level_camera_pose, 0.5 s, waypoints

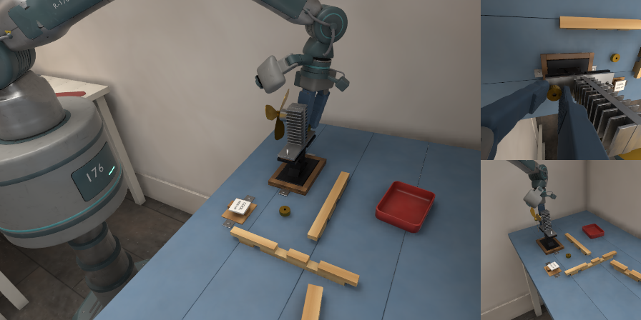R 113 419 712, -22 97 -10, -74 -23 -63, 22. Base. Camera 1340, -7 58 81, 99 12 0
R528605428478597490426477437022 B500500500

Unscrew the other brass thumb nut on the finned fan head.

R529605427487597479475477406034
